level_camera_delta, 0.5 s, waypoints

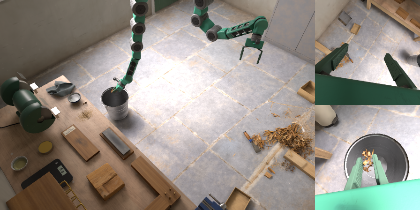R -448 1796 1667, -67 74 8, 12 0 99, 26. L 609 1145 1335, -21 82 -53, -90 5 44, 104. Base. Camera 2147, -1 77 64, 100 1 0

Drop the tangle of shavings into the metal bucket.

R502501500500500500542 L501500500 B500500500
